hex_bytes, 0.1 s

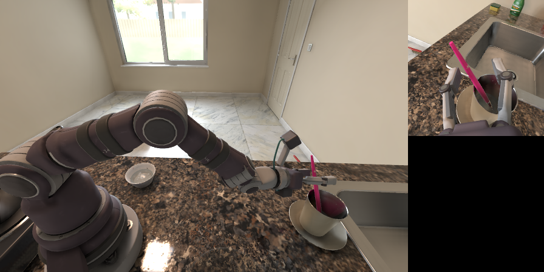R 256 270 253, 93 25 27, 35 -44 -83, 45. Camera 408, 0 54 84, 100 0 0

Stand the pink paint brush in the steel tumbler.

8018037F1800800800833
